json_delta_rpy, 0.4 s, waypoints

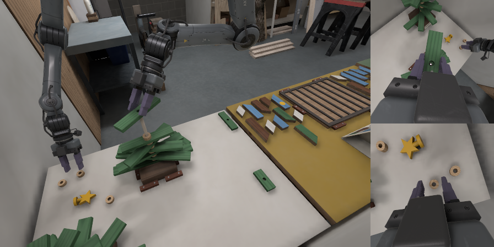R 402 -292 66, 44 24 -87, 48 -88 0, 46. L 261 33 348, 67 -19 -72, -27 -96 0, 39. Base. Camera 610 333 696, -66 -26 -70, -31 95 -6

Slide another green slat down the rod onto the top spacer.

{"right": {"position": {"x": -0.1, "y": 0.1, "z": 0.3}}, "left": {"position": {"x": -0.6, "y": 0.7, "z": -6.8}, "grip": 0.01}, "base": {"forward": -0.2, "left": 0.1, "turn_left": 0.0}}
